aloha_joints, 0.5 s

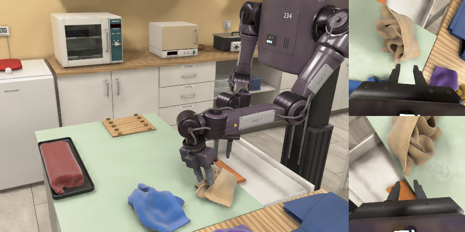R joints 5 3 -53 96 40 -97 -52, 362 20 870, 3 0 -100, 90 -43 3, 35. L joints 29 -4 -1 62 -19 -110 -138, 531 175 895, -30 7 -95, -31 94 17, 35. Torso joints 856. Base. Camera 1042 944 1482, -42 -82 -38, -89 45 2
[0.514, -0.075, -0.015, 1.077, -0.333, -1.917, -2.407, 0.32, 0.085, 0.053, -0.922, 1.671, 0.695, -1.684, -0.900, 0.32, 0.856, 0.000, 0.000, 0.000]

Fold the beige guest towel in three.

[0.709, -0.073, -0.077, 0.722, -0.433, -1.921, -2.574, 0.32, 0.091, 0.006, -0.898, 1.609, 0.663, -1.678, -0.934, 0.32, 0.856, 0.000, 0.000, 0.000]
